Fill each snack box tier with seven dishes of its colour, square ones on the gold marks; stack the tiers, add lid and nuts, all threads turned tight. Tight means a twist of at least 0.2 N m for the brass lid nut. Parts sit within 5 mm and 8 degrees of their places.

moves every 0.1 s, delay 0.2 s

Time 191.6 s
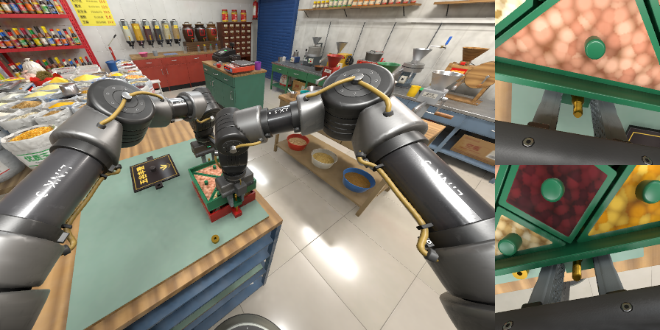C541 R488621340500600500585500553030e544529325 L458621388500600500415500447030e436536330

R500504499 L500504499
R500504500e499501500 L500503500
R500504499e499500500 L500503499
R501504499 L501504499
R501504499 L501504499
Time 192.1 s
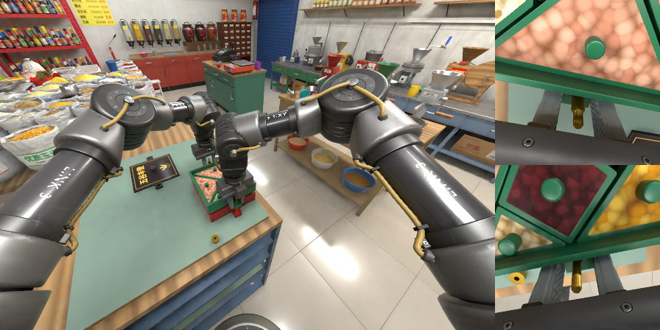C541 R488624340500600500585500553030e544531326 L458624388500600500415500447030e436538331

R500503499 L500503499
R500501499
hold
L501498499
hold
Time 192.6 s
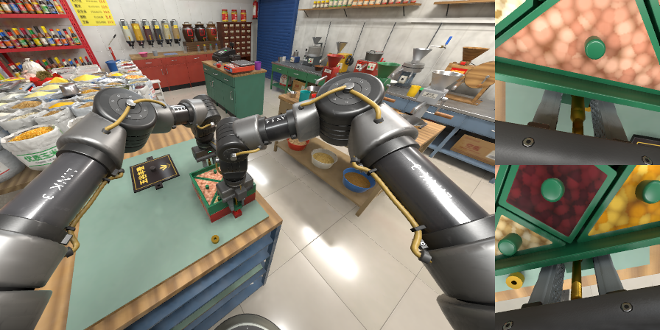C541 R488627340500600500584500553030e543532326 L458627388500600500415500447030e435540331

hold
hold
R500499499
hold
hold
R500500499500500500516 L500499499499500500516
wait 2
L500500500
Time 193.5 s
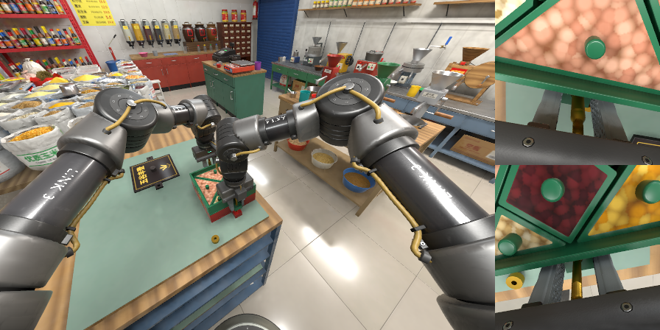C541 R488627340500600500585500553030e543533326 L458627388500600500415500447034e436540331

hold
hold
hold
R501493500 L500494499501500500496
R500485500 L500486500
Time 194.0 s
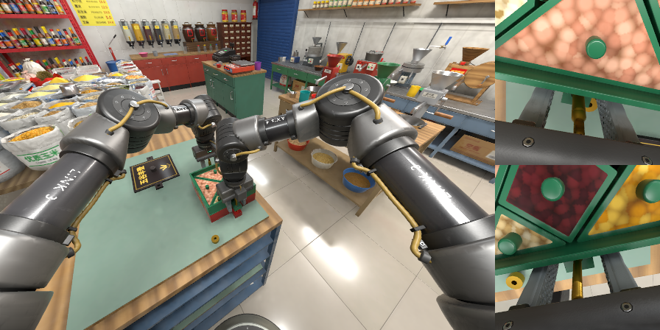C541 R488627340500600500585500553046e543533326 L458627388500600500415500447046e436540331

R500473499 L499474500501500501500
R501463499 L499466499502500502500
R505456499e507467490 L495461501503503502500
R510456497e512467490 L488463502503507502500
R523461494 L474472504504513502500
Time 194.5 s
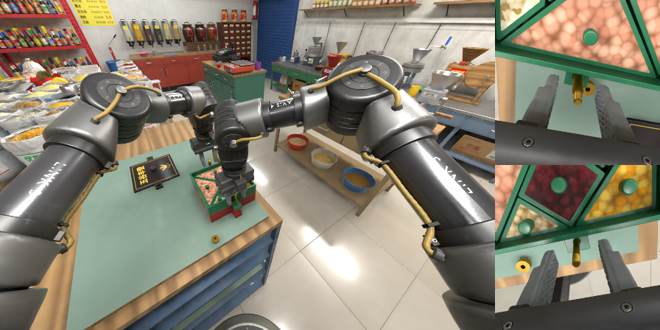C541 R489614340500600500585500553046e545526324 L458615388498600503415500447042e435533330

R537470491 L462484505505520502500
R549483489 L452494507505526502500e452493492
R556493487 L446498508505529501500e447501492
R559499486 L444500508506530500500e446505491
R560500486500500499500 L445502507506531500500e448508488
